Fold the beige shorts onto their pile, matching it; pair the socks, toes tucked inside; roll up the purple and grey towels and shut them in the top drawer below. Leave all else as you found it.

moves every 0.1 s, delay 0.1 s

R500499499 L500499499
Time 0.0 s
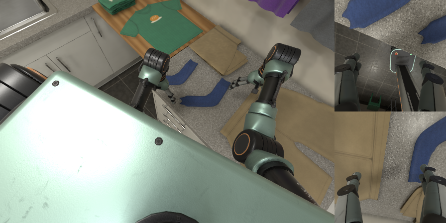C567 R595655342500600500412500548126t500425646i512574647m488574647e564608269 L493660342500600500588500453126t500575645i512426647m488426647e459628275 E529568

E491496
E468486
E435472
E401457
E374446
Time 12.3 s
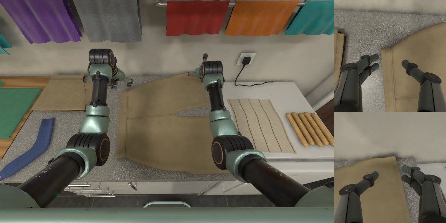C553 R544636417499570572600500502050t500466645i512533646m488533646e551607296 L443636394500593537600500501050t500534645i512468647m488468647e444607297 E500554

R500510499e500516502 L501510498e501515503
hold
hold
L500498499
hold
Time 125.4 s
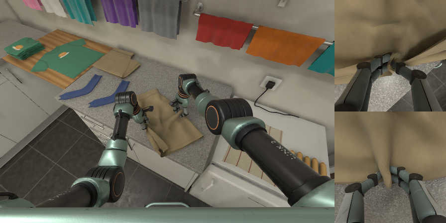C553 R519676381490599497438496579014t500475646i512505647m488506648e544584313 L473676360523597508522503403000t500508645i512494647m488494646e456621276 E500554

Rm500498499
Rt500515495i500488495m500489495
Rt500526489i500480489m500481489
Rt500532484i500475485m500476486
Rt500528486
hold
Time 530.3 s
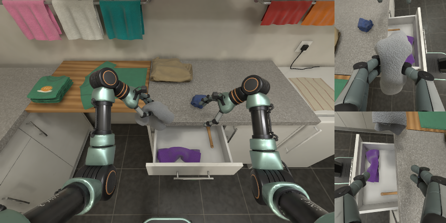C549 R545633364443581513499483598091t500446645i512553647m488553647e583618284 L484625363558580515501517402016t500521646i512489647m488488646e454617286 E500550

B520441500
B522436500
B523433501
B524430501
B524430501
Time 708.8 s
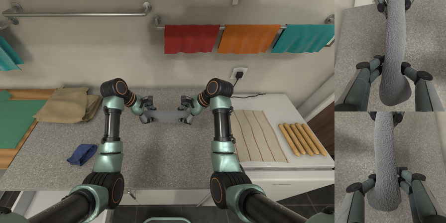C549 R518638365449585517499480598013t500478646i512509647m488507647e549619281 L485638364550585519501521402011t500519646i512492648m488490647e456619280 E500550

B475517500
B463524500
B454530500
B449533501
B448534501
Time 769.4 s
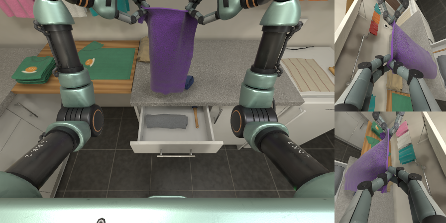C555 R521550382427543554499421561000t500496645i512502646m488505647e564593310 L483550382572543555500579438000t500505646i512495647m488496647e441593309 E500556

hold
hold
hold
hold
hold
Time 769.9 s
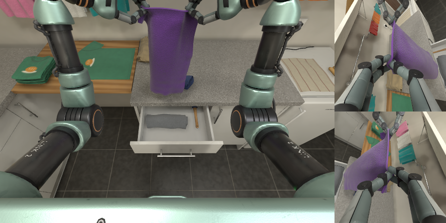C555 R521550382427543554499421561000t500496645i512502646m488505647e564593310 L483550382572543555500579438000t500505646i512495647m488496647e441593309 E500556

hold
hold
hold
hold
hold
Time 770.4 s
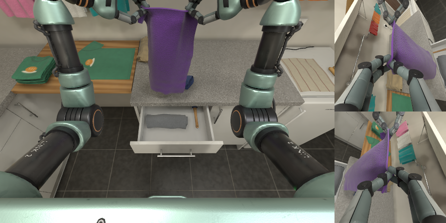C555 R521550382427543554499421561000t500496645i512502646m488505647e564593310 L483550382572543555500579438000t500505646i512495647m488496647e441593309 E500556

hold
hold
hold
hold
hold
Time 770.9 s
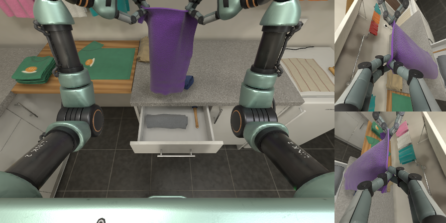C555 R521550382427543554499421561000t500496645i512502646m488505647e564593310 L483550382572543555500579438000t500505646i512495647m488496647e441593309 E500556

hold
hold
hold
hold
hold
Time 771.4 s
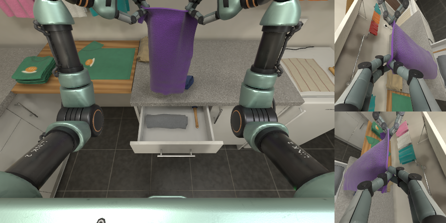C555 R521550382427543554499421561000t500496645i512502646m488505647e564593310 L483550382572543555500579438000t500505646i512495647m488496647e441593309 E500556

hold
hold
hold
B501498500
B503491500
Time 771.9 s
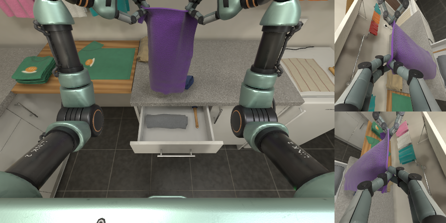C555 R521550382427543554499421561000t500496645i512502646m488505647e564593310 L483550382572543555500579438000t500505646i512495647m488496647e441593309 E500556

B506482500
B509472500
B512463500
L506499500 B514455500
B517449500
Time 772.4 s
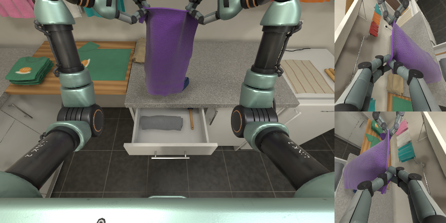C555 R521550382427543554499421561000t500496645i512502646m488505647e568593311 L483550382572543555500579438000t500505646i512495647m488496647e445593310 E500556

B519443500
B520438500
B521434500
B522434500
B522432500
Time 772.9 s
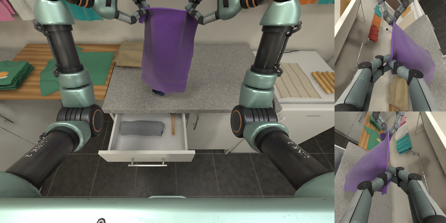C555 R521550382427543554499421561000t500496645i512502646m488505647e568593311 L483550382572543555500579438000t500505646i512495647m488496647e445593310 E500556

B522432500
B522433500
B521438500
B519440500
B517446500
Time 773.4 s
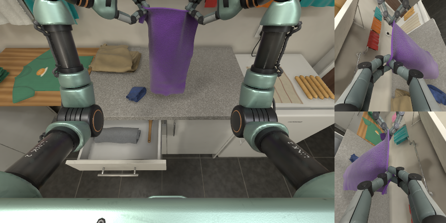C555 R521550382427543554499421561000t500496645i512502646m488505647e563593309 L483550382572543555500579438000t500505646i512495647m488496647e441593309 E500556

B515453500
B513460500
B510469500
B507479500
B505487500
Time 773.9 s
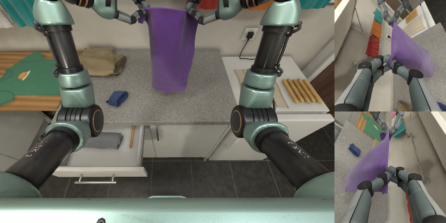C555 R520550382427542554499421561000t500496645i512502646m488505647e563593310 L483550382572543555500579438000t500505646i512495647m488496647e440593309 E500556

B504494500
B510492500
B521483500
L502500502500500500500 B533472500
B541465500
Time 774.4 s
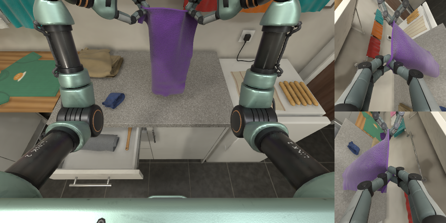C554 R521549383428543554499421561000t500496645i512502646m488505647e568594315 L483550383572542555501579439000t500505646i512495647m488496647e446593314 E500556

B543463500
B539467500
B531474500
B518486500
hold
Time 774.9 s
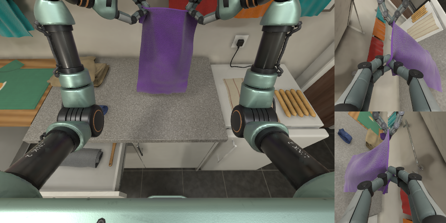C555 R520551381427543554500421562000t500496645i512502646m488505647e562593307 L483551381571544555500578438000t500505646i512495647m488496647e439593306 E500556

hold
hold
hold
hold
hold
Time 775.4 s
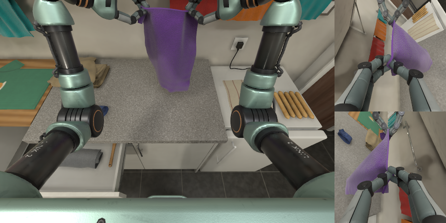C555 R521550382427543554499421561000t500496645i512502646m488505647e565594311 L483550382572543555500579439000t500505646i512495647m488496647e442593310 E500556

hold
hold
hold
hold
R500499499 L500499499
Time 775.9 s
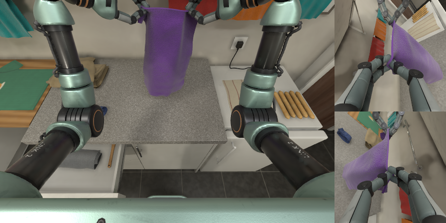C555 R521550382427543554499421561000t500496645i512502646m488505647e564593310 L483550382572543555500579438000t500505646i512495647m488496647e442593309 E500556

hold
hold
hold
hold
hold
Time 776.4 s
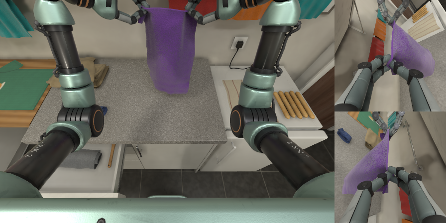C555 R520550382427543554499421561000t500496645i512502646m488505647e563593310 L483550382572543555500579438000t500505646i512495647m488496647e441593309 E500556

hold
L500499499
hold
hold
hold
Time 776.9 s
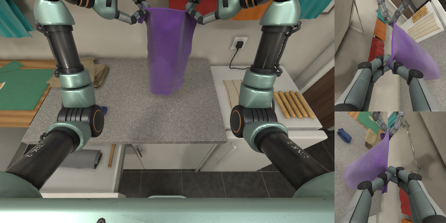C555 R520550382427543554499421561000t500496645i512502646m488505647e563593310 L483550382572543555500579438000t500505646i512495647m488496647e441593309 E500556

hold
hold
hold
hold
hold
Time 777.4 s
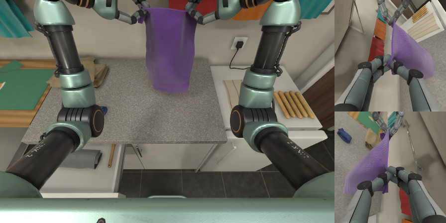C555 R520550382427543554499421561000t500496645i512502646m488505647e563593310 L483550382572543555500579438000t500505646i512495647m488496647e441593309 E500556

hold
hold
hold
hold
hold
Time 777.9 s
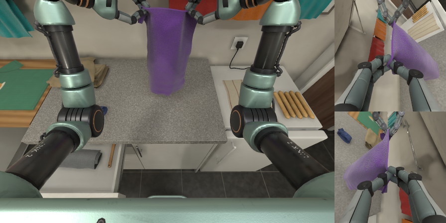C555 R520550382427543554499421561000t500496645i512502646m488505647e563593310 L483550382572543555500579438000t500505646i512495647m488496647e441593309 E500556

hold
hold
hold
hold
hold
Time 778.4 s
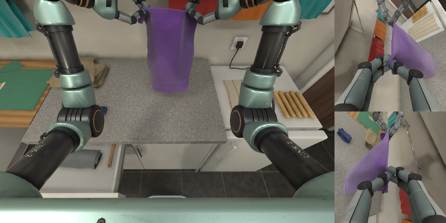C555 R520550382427543554499421561000t500496645i512502646m488505647e563593310 L483550382572543555500579438000t500505646i512495647m488496647e441593309 E500556

hold
hold
hold
hold
hold
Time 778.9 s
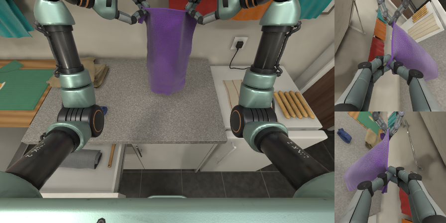C555 R520550382427543554499421561000t500496645i512502646m488505647e563593310 L483550382572543555500579438000t500505646i512495647m488496647e441593309 E500556

hold
hold
hold
hold
hold
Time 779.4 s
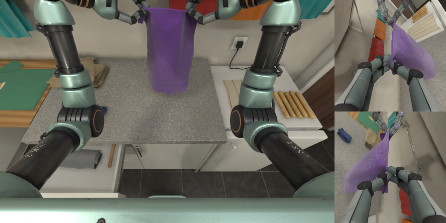C555 R520550382427543554499421561000t500496645i512502646m488505647e563593310 L483550382572543555500579438000t500505646i512495647m488496647e441593309 E500556

hold
hold
hold
hold
hold
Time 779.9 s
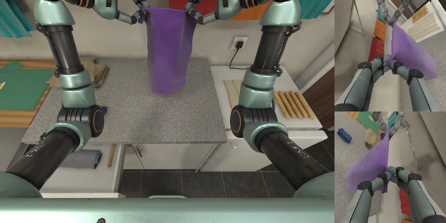C555 R520550382427543554499421561000t500496645i512502646m488505647e563593310 L483550382572543555500579438000t500505646i512495647m488496647e441593309 E500556

hold
hold
hold
hold
hold
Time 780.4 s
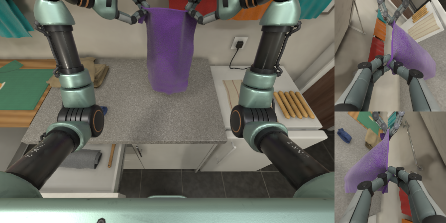C555 R520550382427543554499421561000t500496645i512502646m488505647e563593310 L483550382572543555500579438000t500505646i512495647m488496647e441593309 E500556

hold
hold
hold
hold
hold
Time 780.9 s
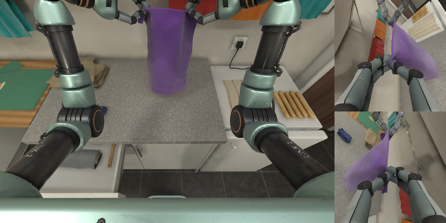C555 R520550382427543554499421561000t500496645i512502646m488505647e563593310 L483550382572543555500579438000t500505646i512495647m488496647e441593309 E500556

hold
hold
hold
hold
hold
